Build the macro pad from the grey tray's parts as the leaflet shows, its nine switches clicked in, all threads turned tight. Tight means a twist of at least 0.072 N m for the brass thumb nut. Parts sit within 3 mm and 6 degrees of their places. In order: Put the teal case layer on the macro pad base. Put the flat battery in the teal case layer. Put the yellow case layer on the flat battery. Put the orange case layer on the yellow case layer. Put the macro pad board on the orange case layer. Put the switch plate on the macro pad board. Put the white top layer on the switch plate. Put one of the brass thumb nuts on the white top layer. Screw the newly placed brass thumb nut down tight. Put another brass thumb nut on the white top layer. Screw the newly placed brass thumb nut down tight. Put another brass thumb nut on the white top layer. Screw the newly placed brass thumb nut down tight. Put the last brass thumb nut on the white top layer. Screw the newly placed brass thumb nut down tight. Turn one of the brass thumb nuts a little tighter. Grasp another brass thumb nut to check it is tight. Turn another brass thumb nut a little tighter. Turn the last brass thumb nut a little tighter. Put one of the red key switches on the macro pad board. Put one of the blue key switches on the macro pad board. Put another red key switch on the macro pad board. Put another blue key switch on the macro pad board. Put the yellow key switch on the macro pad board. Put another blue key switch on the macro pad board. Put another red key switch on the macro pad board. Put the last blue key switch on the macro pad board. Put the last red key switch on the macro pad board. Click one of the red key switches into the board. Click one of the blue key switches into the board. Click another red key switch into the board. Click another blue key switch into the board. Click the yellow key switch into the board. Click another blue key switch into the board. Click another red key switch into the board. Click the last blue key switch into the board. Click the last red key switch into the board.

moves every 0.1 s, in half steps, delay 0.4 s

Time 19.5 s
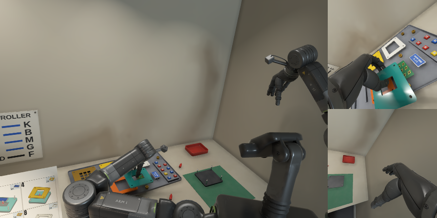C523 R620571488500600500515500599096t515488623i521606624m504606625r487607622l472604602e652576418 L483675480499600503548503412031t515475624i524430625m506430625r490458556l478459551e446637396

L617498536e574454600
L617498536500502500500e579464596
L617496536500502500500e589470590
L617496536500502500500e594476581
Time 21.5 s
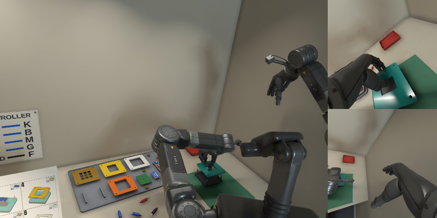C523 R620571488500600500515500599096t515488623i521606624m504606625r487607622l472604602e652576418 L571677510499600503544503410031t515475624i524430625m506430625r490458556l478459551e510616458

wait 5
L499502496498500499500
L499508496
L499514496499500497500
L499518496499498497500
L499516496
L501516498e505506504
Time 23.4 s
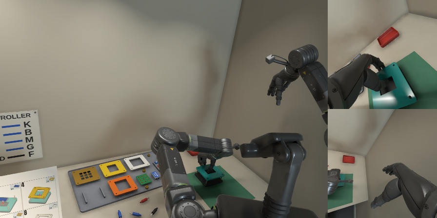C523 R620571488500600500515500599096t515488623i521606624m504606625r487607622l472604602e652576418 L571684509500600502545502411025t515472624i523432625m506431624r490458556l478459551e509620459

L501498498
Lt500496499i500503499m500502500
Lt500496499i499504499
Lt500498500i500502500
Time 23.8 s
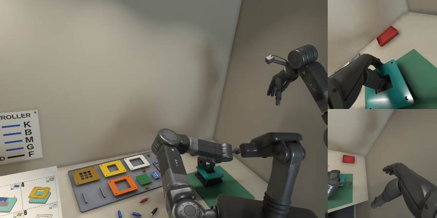C523 R620571488500600500515500599096t515488623i521606624m504606625r487607622l472604602e652576418 L571687509498600506545506411011t516463622i523438624m506436623r490457556l478458551e510621459

Lt500501500i500499500m500499500
Lt500501500i500499500m500497500
Lt500502500i500498500
Lt500502500i500498500m500496500
Lt500503500i500497500m500497500
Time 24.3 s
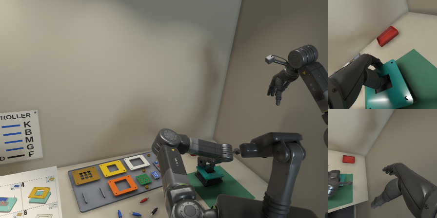C523 R620571488500600500515500599096t515488623i521606624m504606625r487607622l472604602e652576418 L571687509498600506545506411010t516463622i523438625m506438623r490457556l478458551e510621459

Lt500512501i500491500m500490501r500501504l501502502
Lt500514502i500490501m500491502l500501502
Lt500513502i500492501r500502507l500501504
Lm500497501l500501503
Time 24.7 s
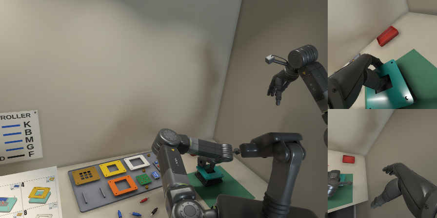C523 R620571488500600500515500599096t515488623i521606624m504606625r487607622l472604602e652576418 L571687509498600506545506411016t516465622i523435624m506434623r490457556l478458551e510621459

Lt499504500i500498500r500499503l501502504
Lt500502500r500500502l501502503
Lr500500502l501501503
Lr500501502
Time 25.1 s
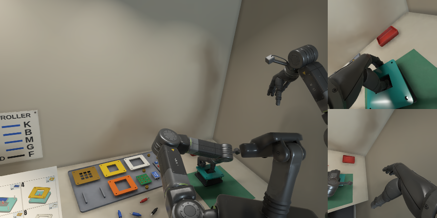C523 R620571488500600500515500599096t515488623i521606624m504606625r487607622l472604602e652576418 L571687509498600506545506411039t516480624i523425625m506425625r490459562l478459554e510621459

L501496498
L501492498l500500501
L501480498
L499466497496500499500
L499458497492500498500
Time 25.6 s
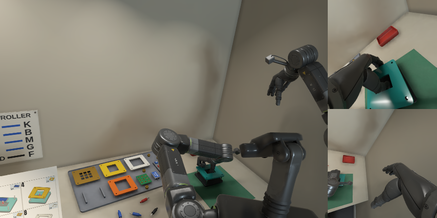C523 R620571488500600500515500599096t515488623i521606624m504606625r487607622l472604602e652576418 L571687509498600506545506411043t515482624i523424625m506424625r490459566l479461559e510621459

L500456500490500497500
L500466500492500498500
L500480500
hold
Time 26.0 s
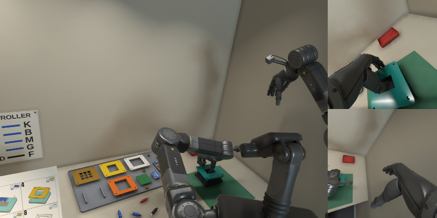C523 R620571488500600500515500599096t515488623i521606624m504606625r487607622l472604602e652576418 L571683509498600504545505411044t515482624i523424625m506424625r490459566l479461559e510620459

hold
hold
hold
hold
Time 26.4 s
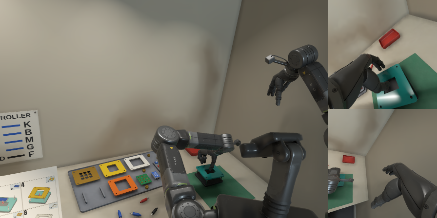C523 R620571488500600500515500599096t515488623i521606624m504606625r487607622l472604602e652576418 L571678509500600500545500411044t515482624i523424625m506424625r490459566l479461559e509617458

L502486501502510501500e497490497
L503476503506516502500e492484493
L501476503506514502500
hold
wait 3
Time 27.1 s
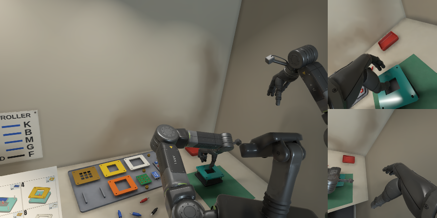C523 R620571488500600500515500599096t515488623i521606624m504606625r487607622l472604602e652577418 L571675510499600502539502408044t515482624i523424625m506424625r490459566l479461559e508616457

hold
hold
hold
L501498498
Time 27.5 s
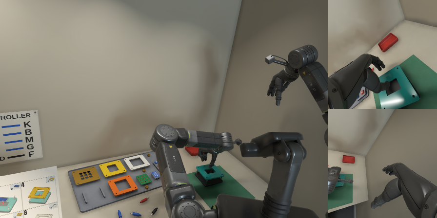C523 R620571488500600500515500599096t515488623i521606624m504606625r487607622l472604602e652576418 L571675510499600503538503407044t515482624i523424625m506424625r490459566l479461559e508615457

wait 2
L501506498
L501516498498500499500
L501526498
L501528498
L501524498
L501514498
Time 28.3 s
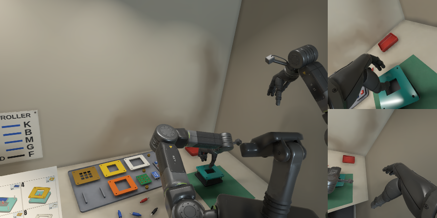C523 R620571488500600500515500599096t515488623i521606624m504606625r487607622l472604602e652576418 L571676510499600502538503407044t515482624i523424625m506424625r490459566l479461559e508615457

L501506498
hold
hold
hold
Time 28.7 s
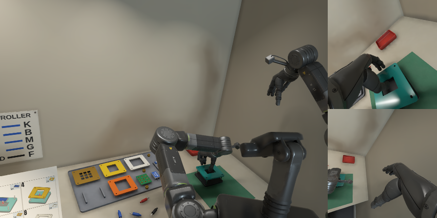C523 R620571488500600500515500599096t515488623i521606624m504606625r487607622l472604602e652576418 L571681510499600502538502407044t515482624i523424625m506424625r490459566l479461559e508618458

Lt500495500i500505500m500505500
hold
Li500505500m500505500
Lt500497500i500505500m500505500
Lt500497500i500505500m500505500
Lt500501500i500505500m501500500
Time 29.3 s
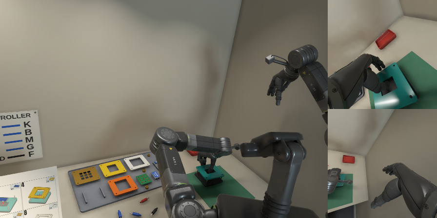C523 R620571488500600500515500599096t515488623i521606624m504606625r487607622l472604602e652576418 L571682510499600502538502407042t515481624i523425625m506425625r490459566l479461559e508619458

Lt500496499i500501499m500501499
Lt500490498i500502499m500503498r500500498l500499498
Lt501485497i499504499m500506498r500500497l501500497
Lt501487498i499505499l501499497
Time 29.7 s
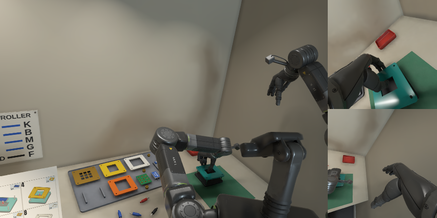C523 R620571488500600500515500599096t515488623i521606624m504606625r487607622l472604602e652576418 L571682510499600502538502407033t515478624i524431626m506431626r490459566l479461559e508619458

Li499506499r500500497l501499497
Lr500500497
Lm499507498l500500498
Lr500500497l500500498
